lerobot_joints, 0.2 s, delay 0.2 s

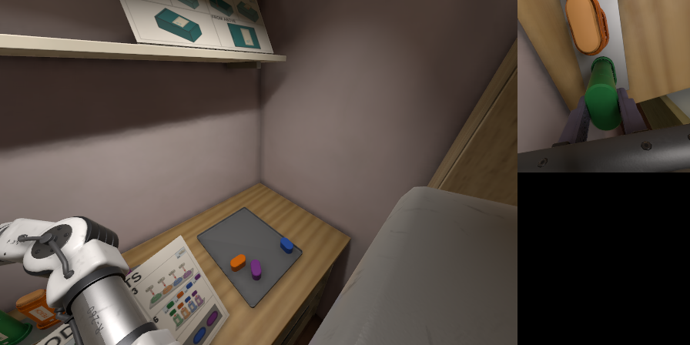R joints -2 102 -106 56 -71 83 151, 828 321 134, 1 1 -100, -99 11 -1, 35. Torso joints 688. Base. Head -42 31. Camera 236 -61 654, 64 -58 -51, -67 -74 0
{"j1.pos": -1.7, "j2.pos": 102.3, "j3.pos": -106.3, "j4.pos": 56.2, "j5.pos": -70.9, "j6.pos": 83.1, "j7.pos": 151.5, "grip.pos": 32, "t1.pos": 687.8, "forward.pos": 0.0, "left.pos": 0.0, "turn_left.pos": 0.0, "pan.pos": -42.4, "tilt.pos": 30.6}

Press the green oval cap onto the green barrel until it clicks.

{"j1.pos": -1.8, "j2.pos": 102.3, "j3.pos": -106.6, "j4.pos": 56.3, "j5.pos": -71.2, "j6.pos": 83.0, "j7.pos": 151.6, "grip.pos": 45, "t1.pos": 687.7, "forward.pos": 0.1, "left.pos": 0.0, "turn_left.pos": 0.0, "pan.pos": -42.4, "tilt.pos": 30.6}
